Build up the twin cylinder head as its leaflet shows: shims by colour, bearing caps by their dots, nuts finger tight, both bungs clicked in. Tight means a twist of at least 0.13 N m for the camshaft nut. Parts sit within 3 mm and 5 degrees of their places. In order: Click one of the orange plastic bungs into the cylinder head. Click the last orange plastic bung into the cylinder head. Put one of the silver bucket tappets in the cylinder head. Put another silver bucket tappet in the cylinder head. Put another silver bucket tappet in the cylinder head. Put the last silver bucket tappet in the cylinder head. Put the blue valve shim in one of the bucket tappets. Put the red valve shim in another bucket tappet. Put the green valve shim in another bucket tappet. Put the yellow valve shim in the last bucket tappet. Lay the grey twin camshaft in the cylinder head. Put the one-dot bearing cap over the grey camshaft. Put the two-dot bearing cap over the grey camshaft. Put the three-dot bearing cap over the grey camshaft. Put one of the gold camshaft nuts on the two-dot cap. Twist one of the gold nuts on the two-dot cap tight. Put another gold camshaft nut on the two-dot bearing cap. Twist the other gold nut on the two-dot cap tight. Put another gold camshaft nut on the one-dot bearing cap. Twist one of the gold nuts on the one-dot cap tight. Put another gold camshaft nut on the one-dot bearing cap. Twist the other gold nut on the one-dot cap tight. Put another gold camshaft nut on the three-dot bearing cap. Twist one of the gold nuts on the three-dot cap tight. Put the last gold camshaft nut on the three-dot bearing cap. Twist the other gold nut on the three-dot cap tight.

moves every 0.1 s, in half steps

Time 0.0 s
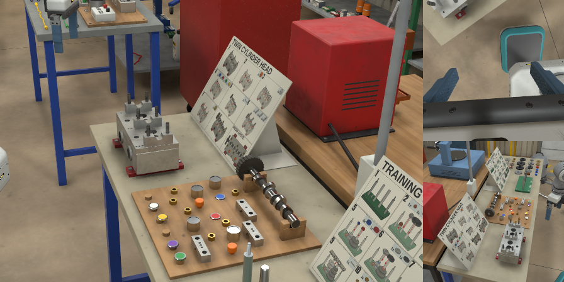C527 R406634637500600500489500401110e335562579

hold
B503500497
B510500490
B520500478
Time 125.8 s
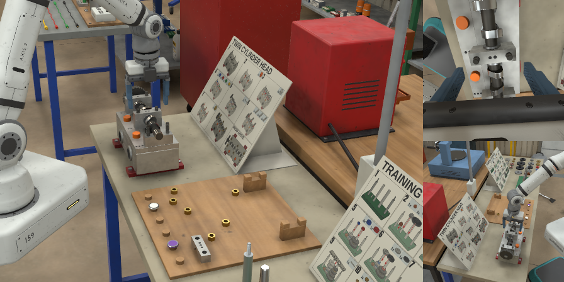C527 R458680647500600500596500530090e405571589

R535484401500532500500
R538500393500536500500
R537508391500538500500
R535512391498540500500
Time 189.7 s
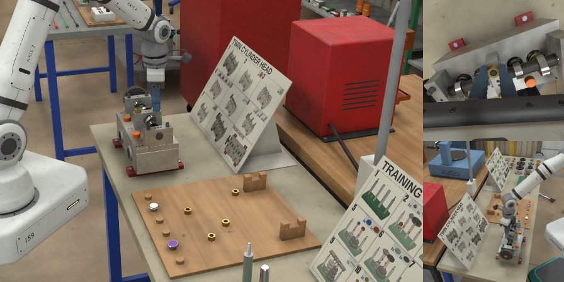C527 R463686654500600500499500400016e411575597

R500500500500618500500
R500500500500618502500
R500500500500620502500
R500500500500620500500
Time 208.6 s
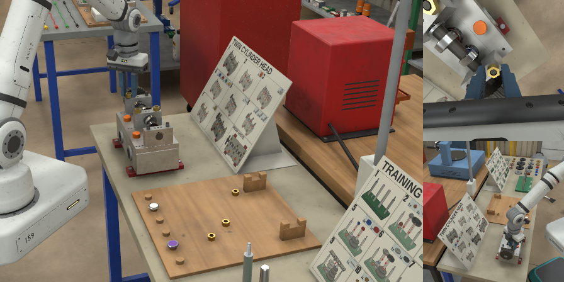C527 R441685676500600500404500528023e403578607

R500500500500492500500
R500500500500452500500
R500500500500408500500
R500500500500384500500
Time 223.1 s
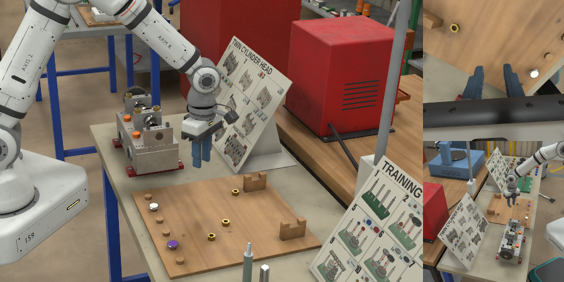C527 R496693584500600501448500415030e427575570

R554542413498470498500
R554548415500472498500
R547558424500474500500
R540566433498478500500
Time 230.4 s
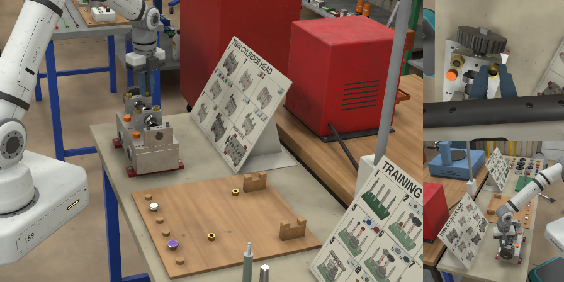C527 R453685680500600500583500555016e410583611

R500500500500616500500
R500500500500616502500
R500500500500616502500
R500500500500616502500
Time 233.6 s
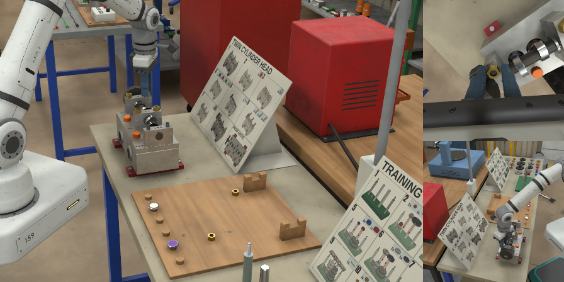C527 R453685680500600500495500400023e410583611

R500500500500380500500
R500500498500380500500
R500500500500378500500
R500498500500378500500
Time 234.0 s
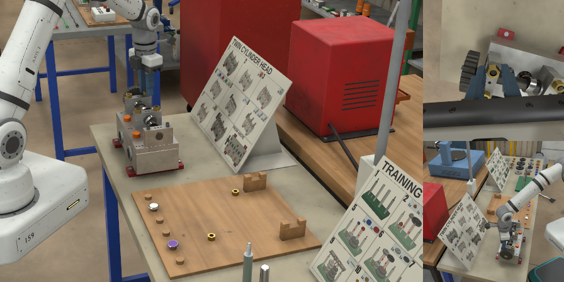C527 R453685680500600500573500432023e410583611

R500500500500378500500
R500500500500380498500
R500500500500380498500
R500498500500378500500
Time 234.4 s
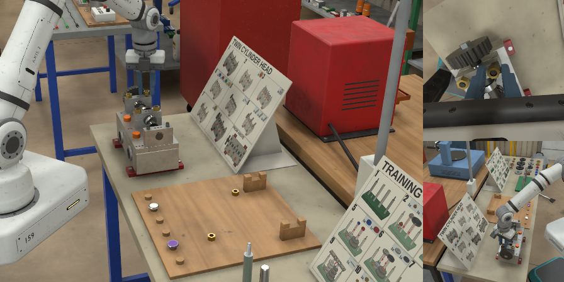C527 R453685680500600500599500512023e410583611

R500498500500378500500
R500500500500380500500
R500500500500380500500
R500500500500378500500
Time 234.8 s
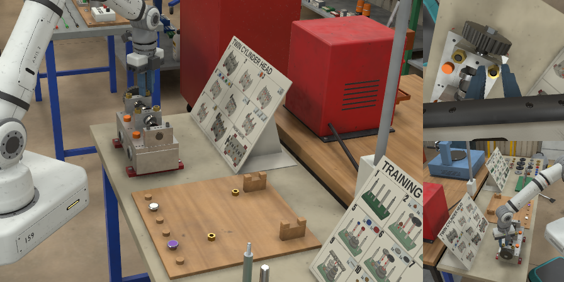C527 R453685680500600500555500584023e410583611

R500500498500378500500
R500498498502386498477
R500498500502428500500
R500500500500472500500
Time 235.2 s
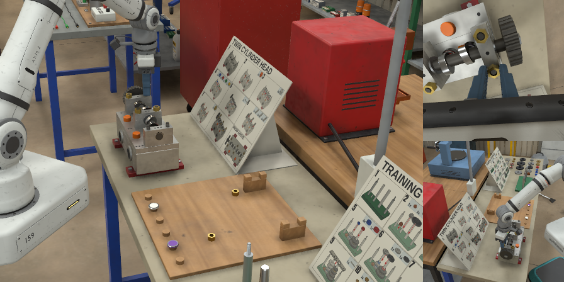C527 R453685680500600500484500599017e410583611

hold
R500500500500508500500
R500500500500550500500
R500500500500594500500
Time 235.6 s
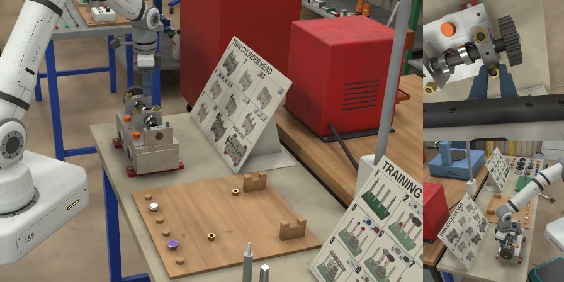C527 R453685680500600500495500600016e410583611

R500500500500616500500
R500500500500620500500
R500500500500620502500
R500500500500622502500
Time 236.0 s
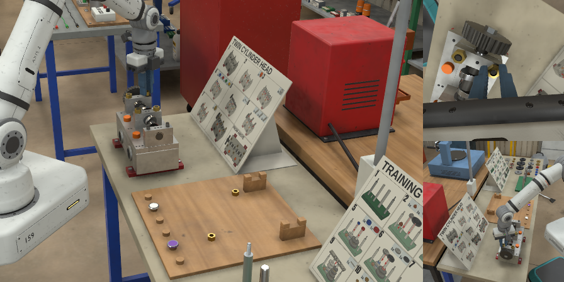C527 R453685680500600500572500570016e410583611

R500500500500622500500
R500500500500620500500
R500500500500620502500
R500500500500622502500
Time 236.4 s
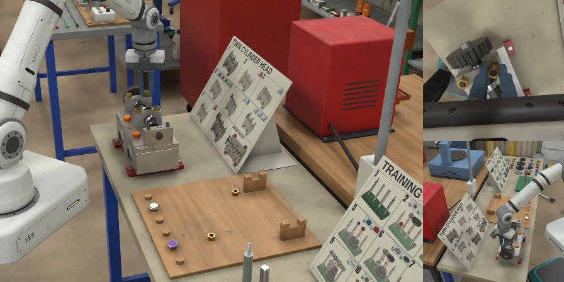C527 R453685680500600500600500490016e410583611

R500500500500622502500
R500500500500622500500
R500500500500622500500
R500500500500620502500
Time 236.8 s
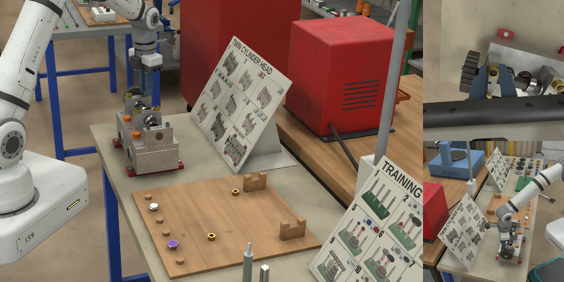C527 R453685680500600500556500417016e410583611

R500500500500620502500
R500500500500622500500
R500500500500622500500
R500500500502620500500
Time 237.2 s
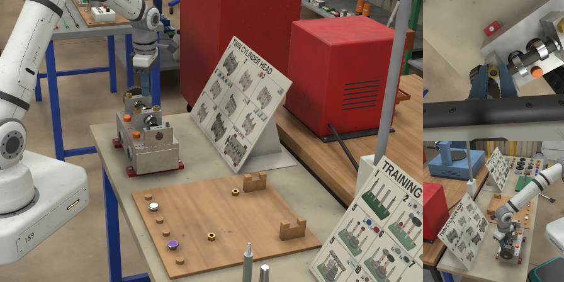C527 R453685680500600500472500404016e410583611

R500500500500620500500
R500500500500622500500
R500500500500622500500
R500500500500622500500
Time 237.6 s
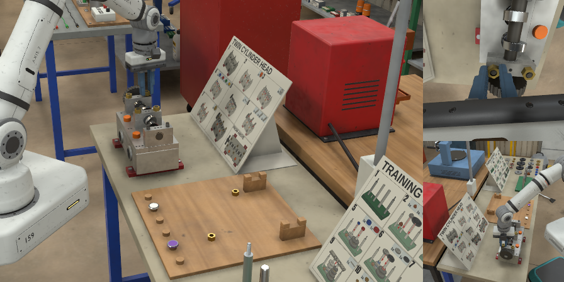C527 R453685680500600500409500459016e410583611

R500500500500620500500
R500500500500612500500
R500500500500572500500
R500500500500530500500
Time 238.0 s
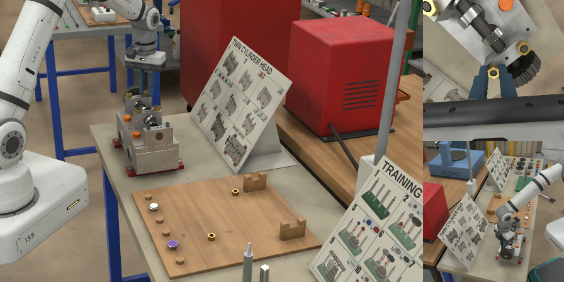C527 R453685680500600500405500531016e410583611

hold
hold
R500500500500500500510
R500500500500500500507
hold
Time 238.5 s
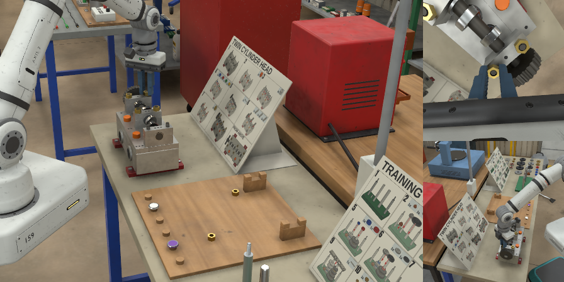C527 R453685680500600500406500534018e410583611

hold
R500500500500492500500
R500500500500450500500
R500500500500406500500
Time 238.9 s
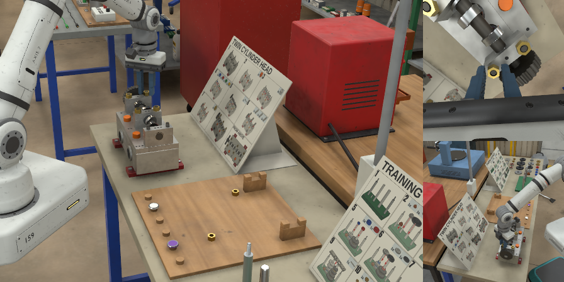C527 R453686680500600500402500521023e410583611

R500500500500384500500
R500500500500380500500
R500498500500380500500
R500498500500378500500
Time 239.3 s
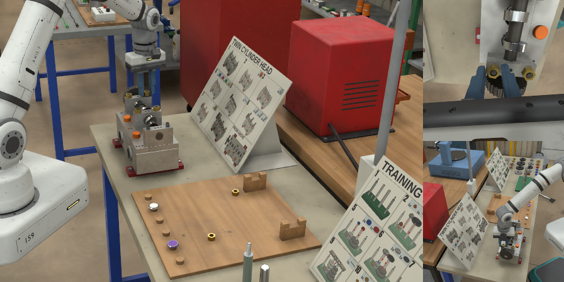C527 R453686680500600500420500440023e410583611

R500500500500378500500
R500500500500378500500
R500500500500380500500
R500500498500380500500
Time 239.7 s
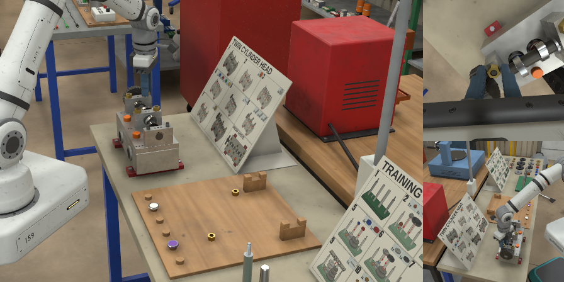C527 R453685681500600500495500400023e410583611

R500500498500378500500
R500500500500378500500
R500498500500380500500
R500500500500380500500
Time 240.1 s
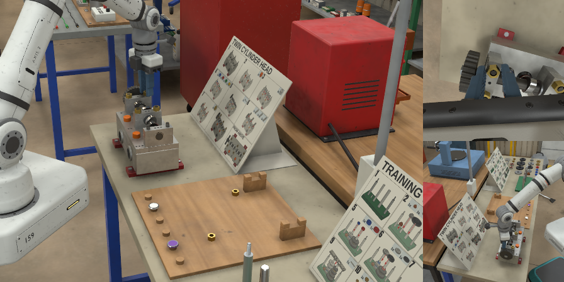C527 R453686680500600500573500432023e410583611

R500500500500378500500
R500500500500378500500
R500500500500380498500
R500500500500380498500
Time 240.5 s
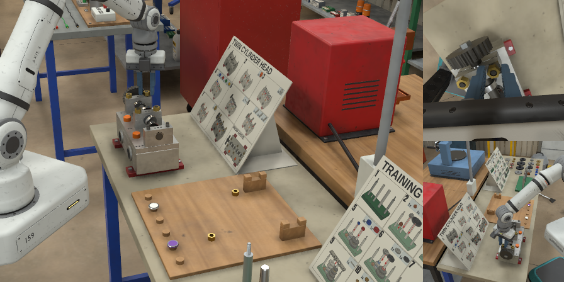C527 R453686680500600500599500512023e410583611

R500498500500378500500
R500498500500378500500
R500500500500380500500
R500500500500380500500
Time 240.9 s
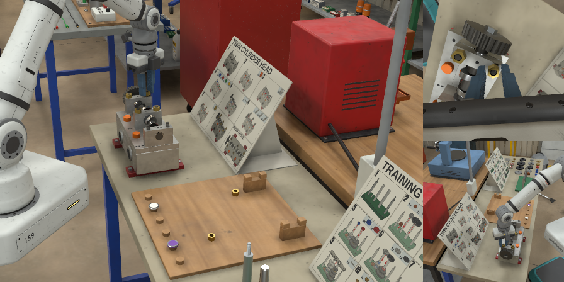C527 R453685680500600500555500584023e410583611

R500500500500378500500
R500500500500386500477
R500500500500428500500
R500500500502472500500
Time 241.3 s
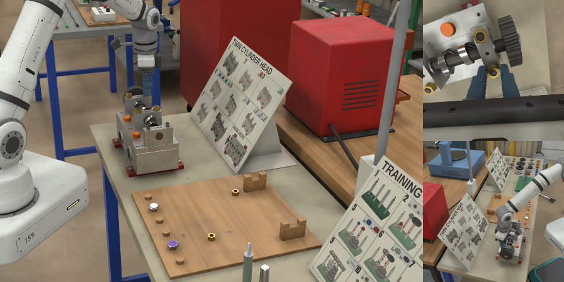C527 R453686680500600499484501599017e410583611

hold
R500500500500508500500
R500500500500548500500
R500500500500592500500
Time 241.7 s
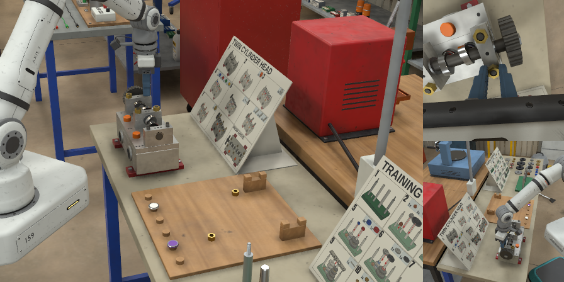C527 R453686680500600500495500600017e410583611

R500500500500616500500
R500500500500622500500
R500500500500622500500
R500500500500620500500
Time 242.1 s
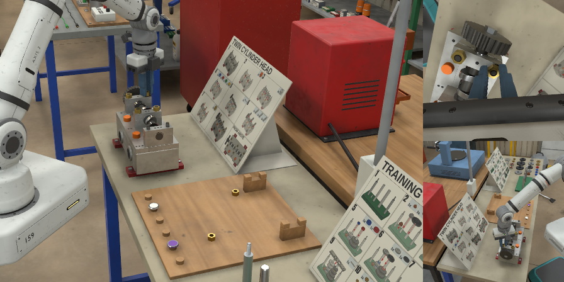C527 R453686680500600500572500569016e410583611

R500500500500620502500
R500500500500622502500
R500500500500622502500
R500500500500622500500
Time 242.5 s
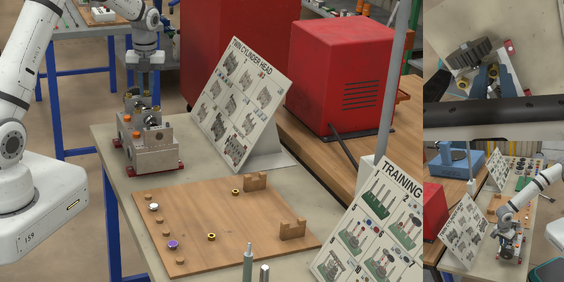C527 R453686680500600500599500490016e410583611

R500500500500622500500
R500500500500620502500
R500500500500620502500
R500500500500622500500
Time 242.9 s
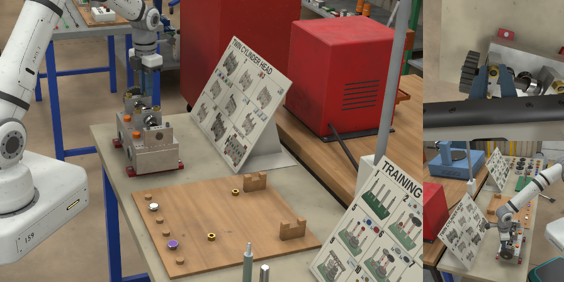C527 R453686680500600500556500417016e410583611

R500500500500622500500
R500500500500622500500
R500500500500620500500
R500500500500620500500
